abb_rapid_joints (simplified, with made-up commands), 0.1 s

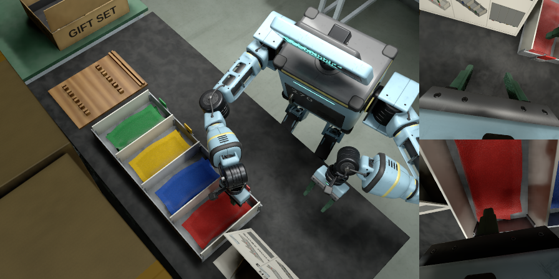R joints 102 9 -73 67 73 -94 66, 590 -31 71, 2 6 -100, -20 -98 -7, 0. L joints 113 57 -77 132 76 -88 63, 452 210 175, 41 -8 -91, -20 -98 0, 70. Torso joints 426. Base. Camera 1074 226 1479, -40 -30 -87, -60 80 0
T_ROB_R: MoveAbsJ [101.5,9.2,-73.1,67.0,73.4,-94.4,66.3], v10, fine, tool0;
T_ROB_R: g_MoveTo 0.0;
T_ROB_L: MoveAbsJ [113.1,56.6,-77.0,132.1,75.5,-88.2,63.3], v10, fine, tool0;
T_ROB_L: g_MoveTo 69.6;
Set_torso [426.3];
Set_base [0.0,0.0,0.0];

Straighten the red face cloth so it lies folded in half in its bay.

T_ROB_R: MoveAbsJ [99.2,9.2,-73.8,66.7,71.7,-92.4,65.9], v150, fine, tool0;
Set_base [-0.1,-0.1,0.0];
